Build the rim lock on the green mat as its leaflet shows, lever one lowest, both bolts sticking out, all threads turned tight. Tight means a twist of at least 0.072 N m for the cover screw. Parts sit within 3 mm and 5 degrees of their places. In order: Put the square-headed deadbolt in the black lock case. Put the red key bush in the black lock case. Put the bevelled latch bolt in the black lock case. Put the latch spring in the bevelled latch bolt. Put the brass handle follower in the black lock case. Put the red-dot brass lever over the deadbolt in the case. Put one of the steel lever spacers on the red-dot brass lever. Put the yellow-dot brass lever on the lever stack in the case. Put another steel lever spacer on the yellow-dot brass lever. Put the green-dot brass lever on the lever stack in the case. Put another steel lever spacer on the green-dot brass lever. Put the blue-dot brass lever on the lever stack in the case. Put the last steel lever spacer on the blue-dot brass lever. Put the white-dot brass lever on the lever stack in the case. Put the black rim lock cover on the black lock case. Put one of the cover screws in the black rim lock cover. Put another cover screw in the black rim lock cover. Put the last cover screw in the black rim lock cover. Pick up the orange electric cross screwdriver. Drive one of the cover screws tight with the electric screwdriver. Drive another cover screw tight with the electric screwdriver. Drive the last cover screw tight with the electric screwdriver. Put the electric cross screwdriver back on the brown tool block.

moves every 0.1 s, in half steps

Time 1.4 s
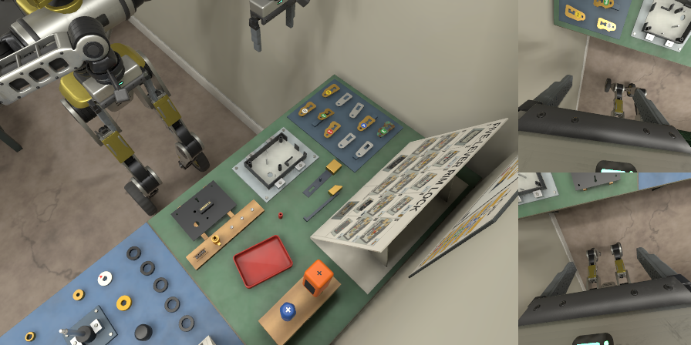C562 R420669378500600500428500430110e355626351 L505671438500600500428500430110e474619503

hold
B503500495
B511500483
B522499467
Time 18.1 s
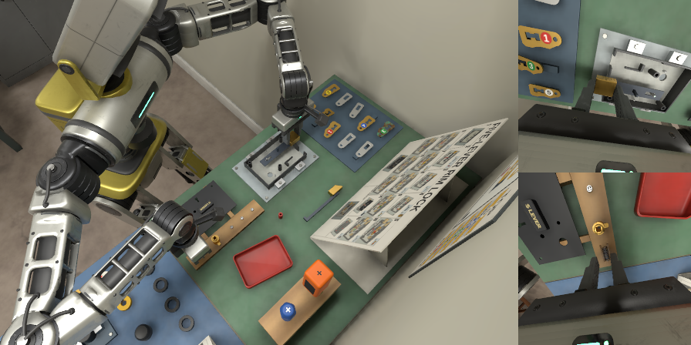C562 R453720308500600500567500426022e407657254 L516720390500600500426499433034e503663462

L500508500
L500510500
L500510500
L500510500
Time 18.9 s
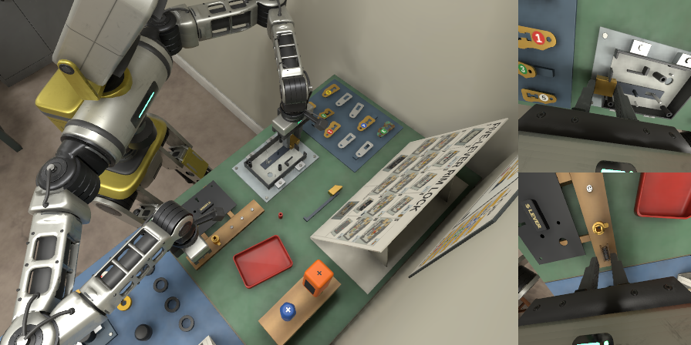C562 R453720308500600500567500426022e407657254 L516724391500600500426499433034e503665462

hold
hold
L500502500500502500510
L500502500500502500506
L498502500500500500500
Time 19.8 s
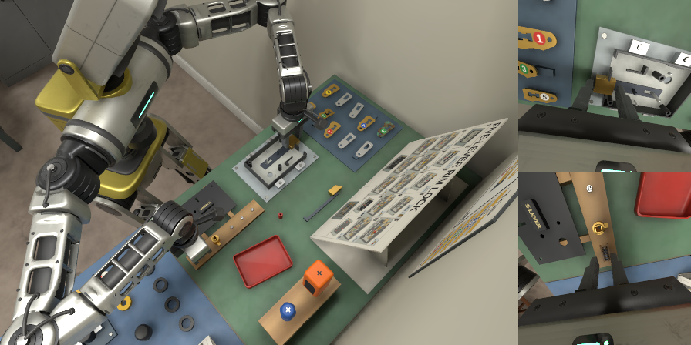C562 R453720308500600500567500426022e407657254 L516722390500600500425500434040e503665462

L495448469
L489458438500500500496e521474440
Re500498498 L483482405e526484410
R500500500 L479498385500500500496
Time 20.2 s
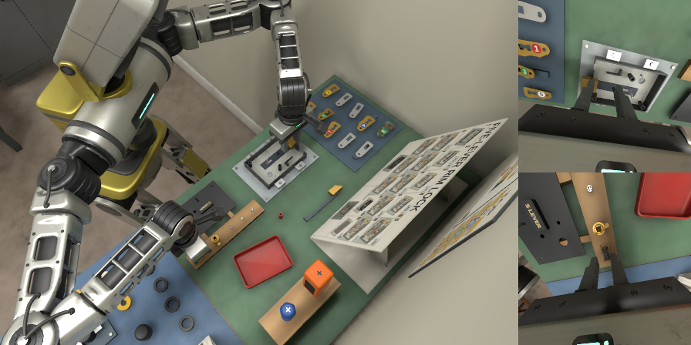C562 R453720309500600500567500426022e407657254 L514715378500600500425500433036e507661450

L478502379
L477506381500500500497
L478504379
L479506383500500498497
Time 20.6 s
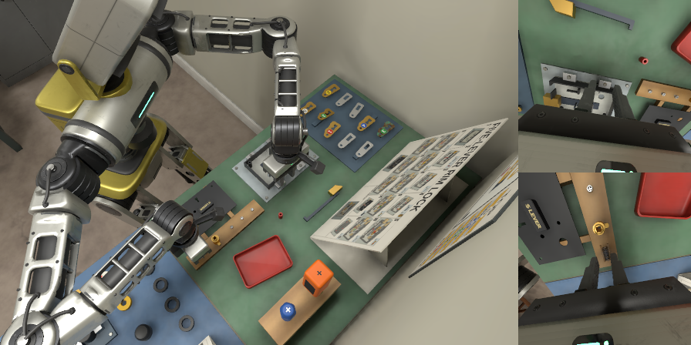C562 R453720309500600500567500426022e407657254 L509715352499600500425500433030e508662424

L480512389
L484522414e473502418
L491532453498500500500e483510456
L500528482
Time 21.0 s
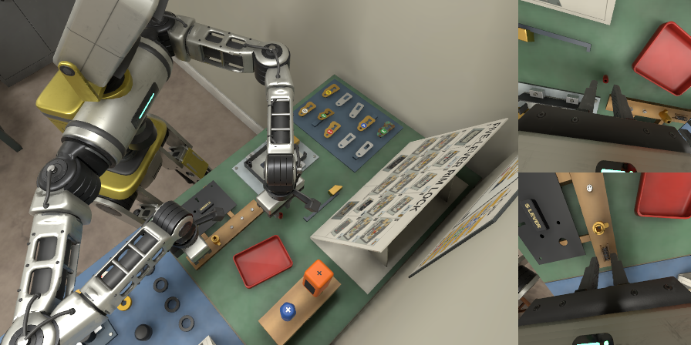C562 R453721308500600500567500426022e407657254 L506719333500600501425500433027e503663405

hold
L500504500
hold
hold
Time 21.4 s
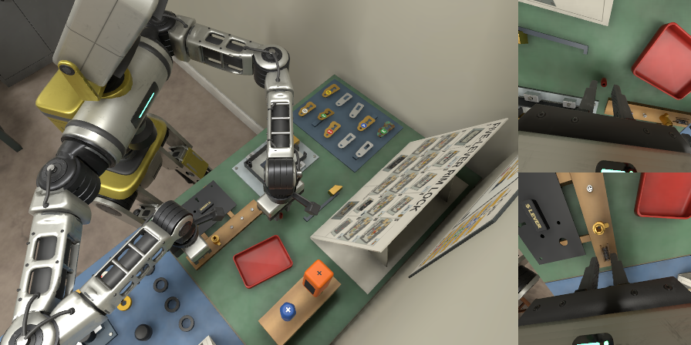C562 R453720309501600500567500426022e407657254 L506721333500600500425500433027e503664405

hold
L500512500
L500524500
L500528500
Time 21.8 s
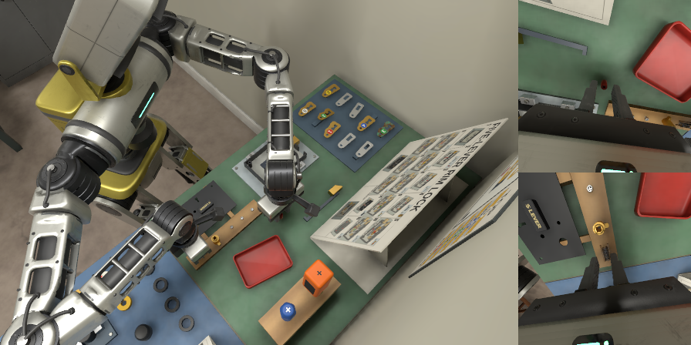C562 R453720309500600500567500426022e407657254 L506724333500600500425500433027e503666405

L500524500
L500516500
hold
hold
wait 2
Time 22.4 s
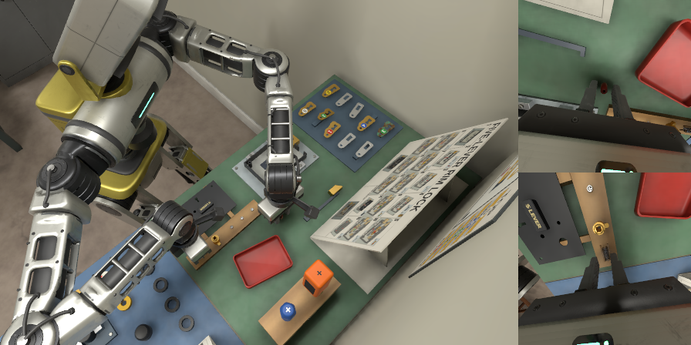C562 R453720309501600500567500426022e407657254 L506727333500600500425500433027e503667405

L500500500500500500481
hold
hold
hold
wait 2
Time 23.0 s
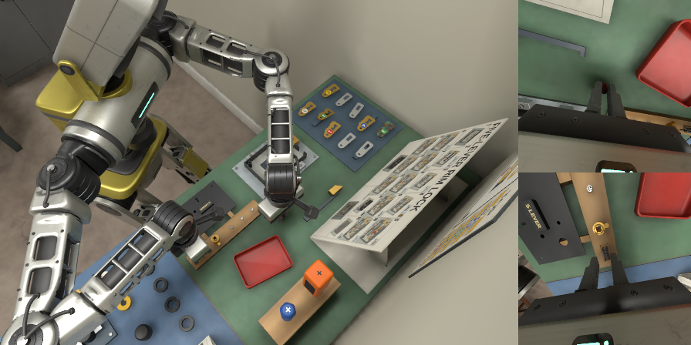C562 R453720309501600500567500426022e407657254 L506727333500600500425500433011e503667405

L500482500
L500462504
L498438518
L496428538
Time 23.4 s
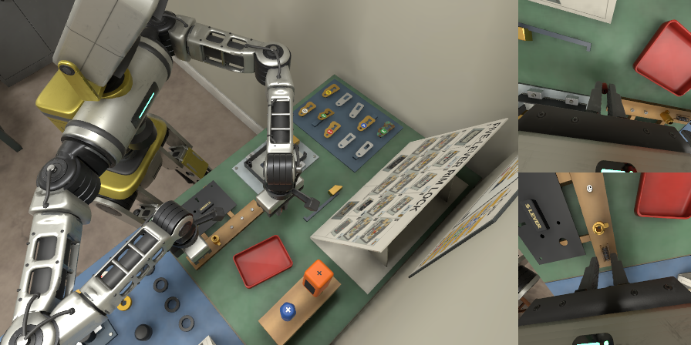C562 R453720309500600500567500426022e407657254 L506717336500600500425500433011e504664407

L490448573e524472569
L484478607e528484604
L482496623e521496617
L482500625e511502616
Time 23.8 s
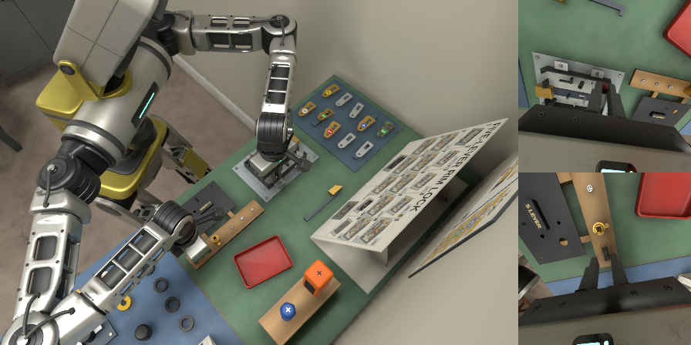C562 R453720309501600500567500426022e407657254 L502712358501600499425500433011e508660427

L482498623e501500619
L483502619e491502616
L485516593
L491534563
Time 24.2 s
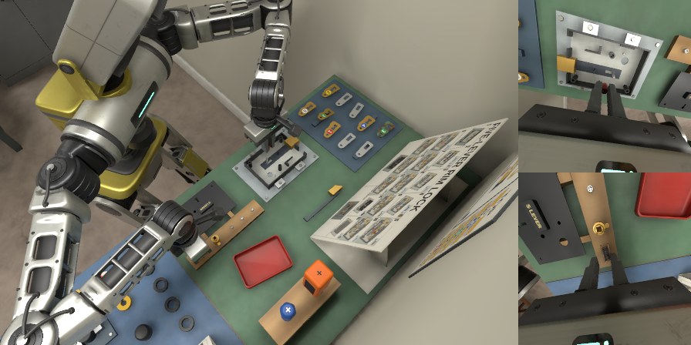C562 R453720309501600500567500426022e407657254 L499714380500600499425500433011e507661451

L496540534
L499532512
L500518500
L500506498
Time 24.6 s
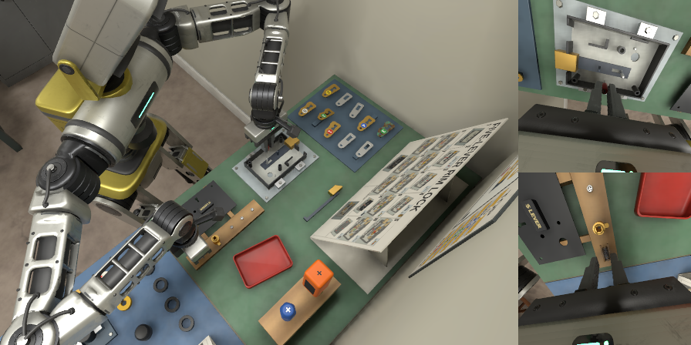C562 R453720309500600500567500426022e407657254 L498720383500600500425500433011e506664455

L500502500
hold
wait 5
L500502500502500502500
L498506500
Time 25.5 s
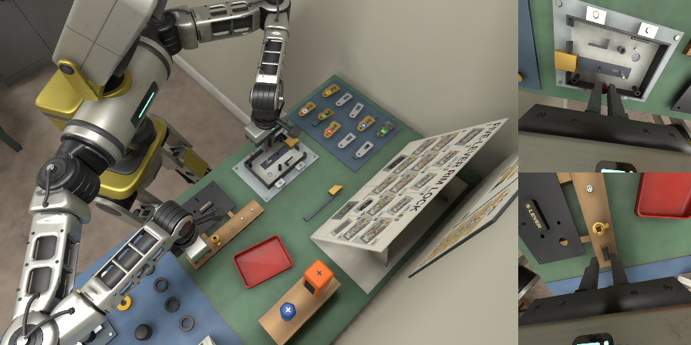C562 R453720309501600500567500426022e407657254 L498720383499600501425500433011e506664455

L498510500
L500510500
L500510500
L500510500
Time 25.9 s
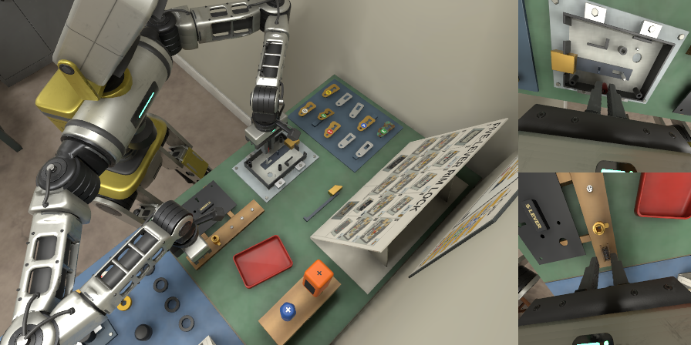C562 R453720309501600500567500426022e407657254 L498723383499600501425500433011e506665454

L500510500
L500508500
L500508500
L500508500
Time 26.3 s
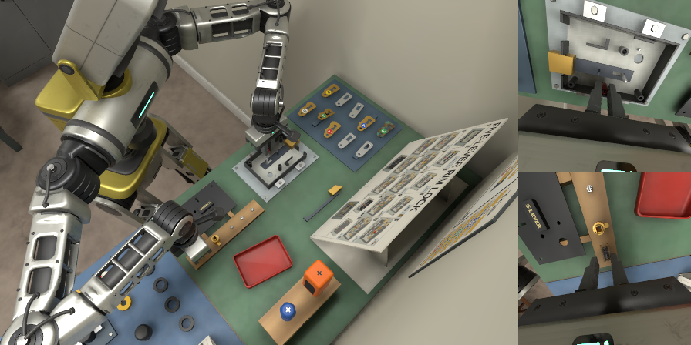C562 R453720309501600500567500426022e407657254 L498725383499600501425500433011e505666454

hold
hold
L500500500500500500510
L500500500500500500506
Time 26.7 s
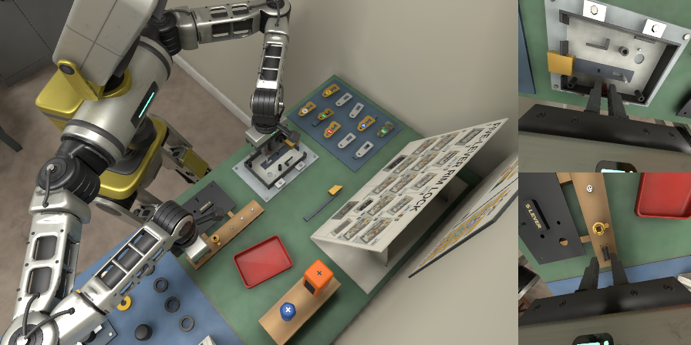C562 R453720309501600500567500426022e407657254 L498725383499600501425500433021e505667454

hold
hold
L500498500
L500484500
L502468498500500500503
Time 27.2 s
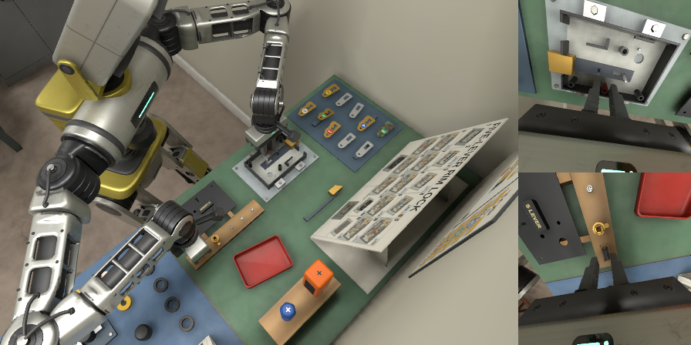C562 R453720309500600500567500426022e407657254 L498723383499600501425500433017e505666454

L513454487
L533450476500500500508
L561468457
L587492439500502500508e513486441
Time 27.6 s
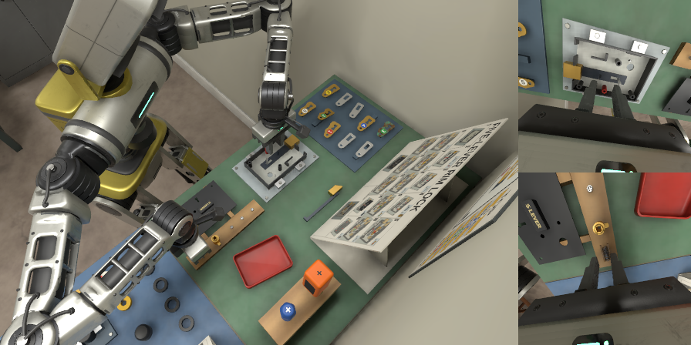C562 R453720309501600500567499426022e407657254 L506715378499600500425500433028e507662450

Re500498500 L598502431
L601502429498502498507
L599504429
L598508431500502498507
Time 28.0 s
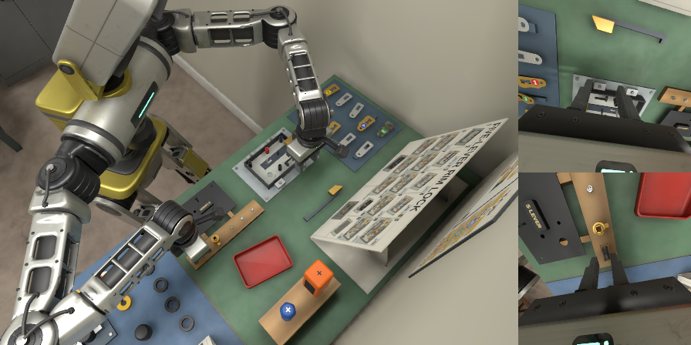C562 R453720309501600500567499426022e407657254 L527715363499600500424499434043e509660433

L590512436
L579518443498502498500
L555528462
L528534481
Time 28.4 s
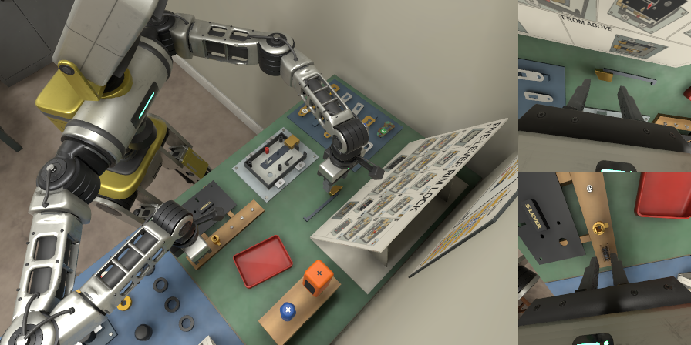C562 R453720309501600500567500426022e407657254 L543718352498600500424499435050e506663413

L511526495500500496500
hold
hold
hold
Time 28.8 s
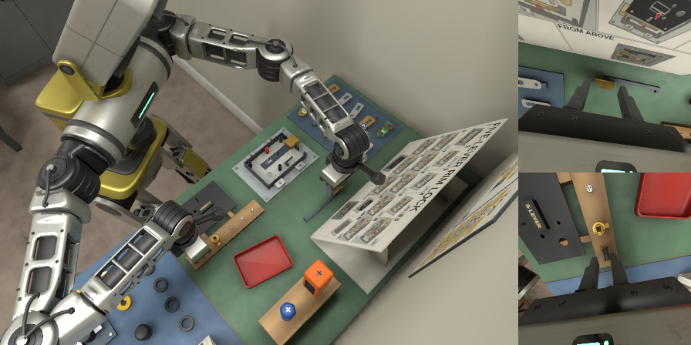C562 R453720309501600500567500426022e407657254 L545722351500600500424500435050e505664411

hold
L500512500
L500524500
L500530500
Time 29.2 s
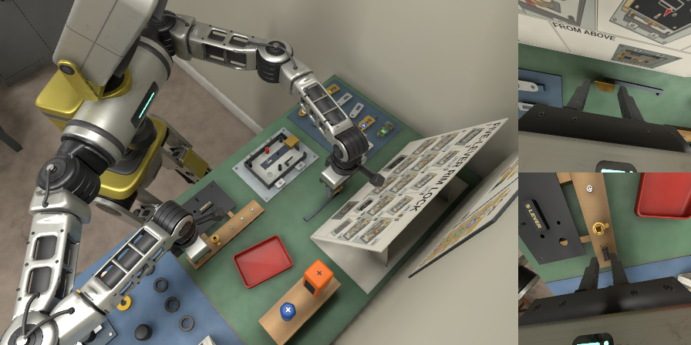C562 R453720309501600500567500426022e407657254 L545725351500600500424500435050e505665411

L500526500
L500516500
hold
hold
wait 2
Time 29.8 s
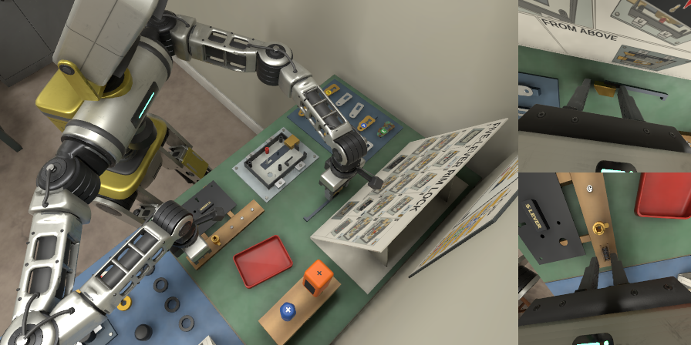C562 R453720309501600500567500426022e407657254 L545728351500600500424500435050e505667411

L500500500500500500482
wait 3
L500500500500500500494
hold
hold
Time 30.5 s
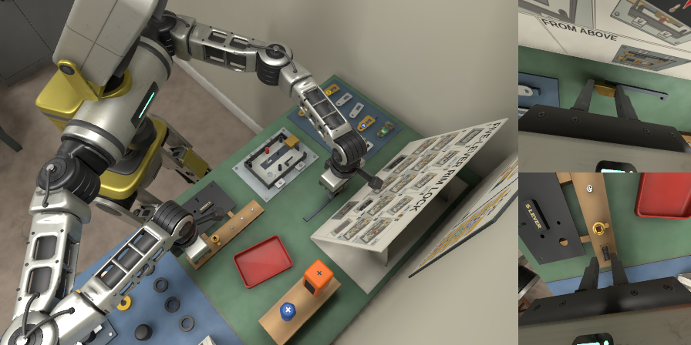C562 R453720309501600500567500426022e407657254 L545728351500600500424500435037e505667411

R502512498 L500484500
R504522496500502500500 L500464502
R502528496 L493438511
R500526498 L479424526e517460544
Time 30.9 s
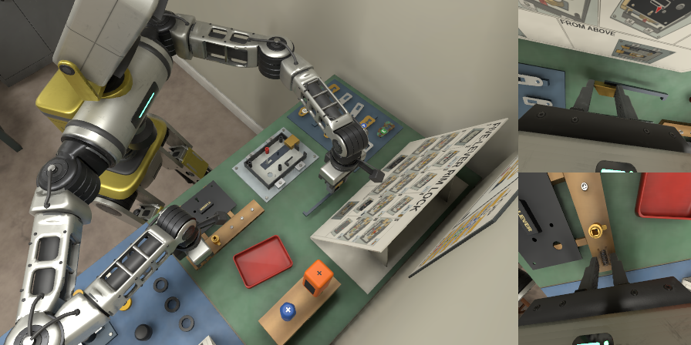C562 R454725308500600500566500425022e407658254 L543718353501600500424501435037e506664413

R500516500 L460444548500498502500e519466577
L444474570
L432492585500498502500
L425494590500498502500
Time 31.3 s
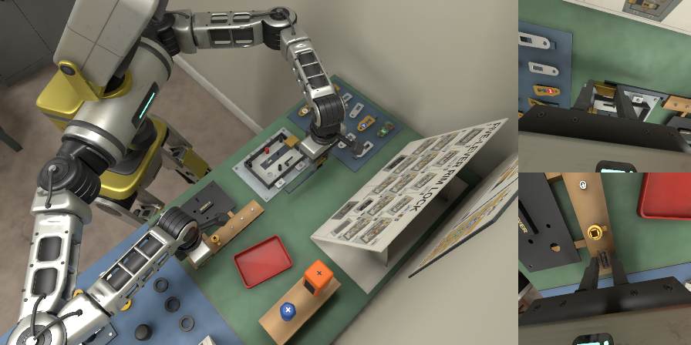C562 R454727308500600500566500425022e407659254 L531713368501600500424500435037e509660433

L430504581502498504500
L444518566502498504500
R500500500 L465530540502498502500
L486532519
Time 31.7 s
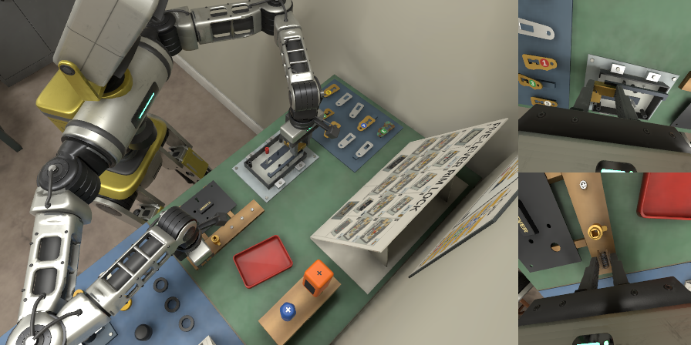C562 R454726308501600500566500425022e407659254 L521717379500600500425500433037e507662450

L496522504
L498510500
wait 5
L500500500
L502502500
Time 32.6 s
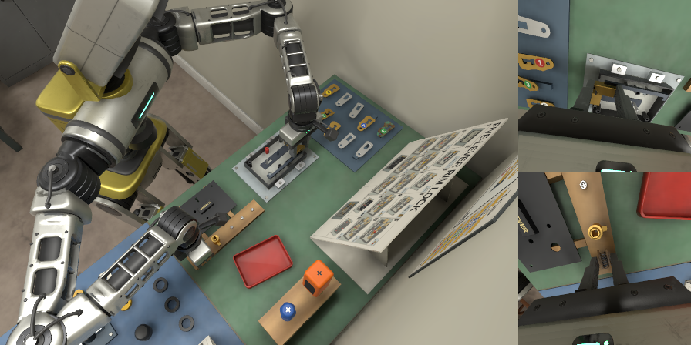C562 R454726308501600500566500425022e408659254 L520719380499600501425500433037e507664450

L502506500
L500508500
L500510500
L504510500
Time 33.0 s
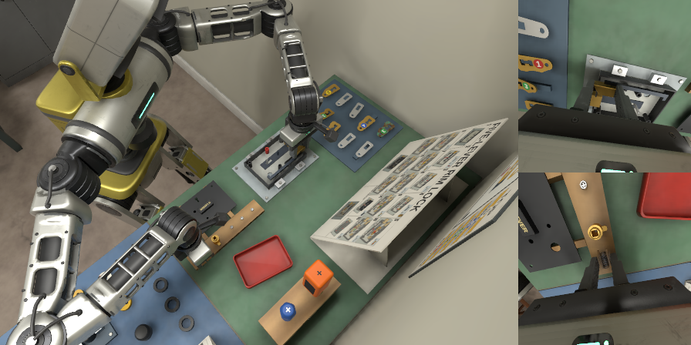C562 R454726308501600500566500425022e408659254 L521721380499600501425500433037e507664450

L506508501
L506508501
L504510502
L504510502
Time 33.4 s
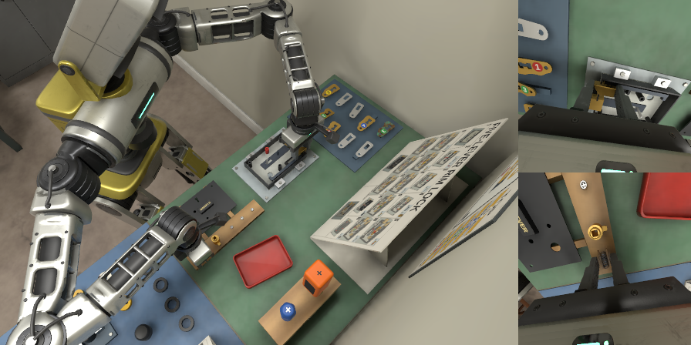C562 R454726308501600500566500425022e408659254 L522723380499600501425500433037e507666450

L504510502
L504510502
L502510502
L502506500
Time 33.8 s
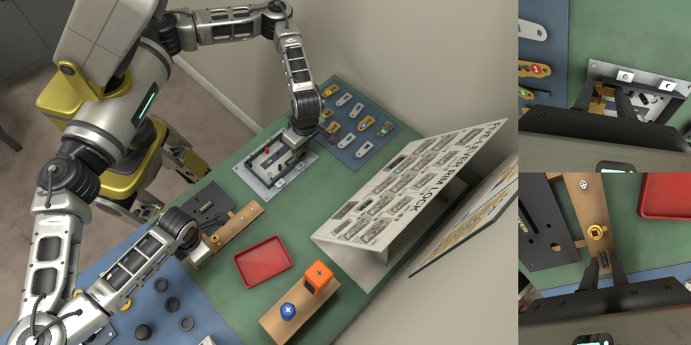C562 R454726308501600500566500425022e408659254 L522725380499600501425500433037e507667450

L500502500
hold
hold
R500500500500500500486 L500502500500500500510
L500502500500500500506
